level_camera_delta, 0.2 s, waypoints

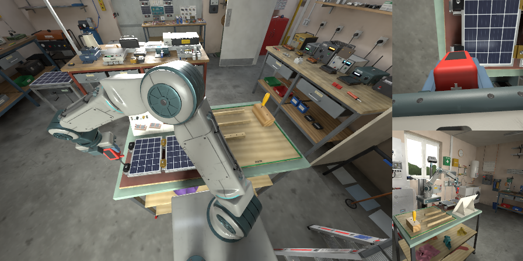R -369 489 304, -4 97 22, 98 -1 21, 42. Base. Camera 737, 0 76 65, 100 0 0

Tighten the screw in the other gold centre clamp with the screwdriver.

R515484501500503501490 B500500500
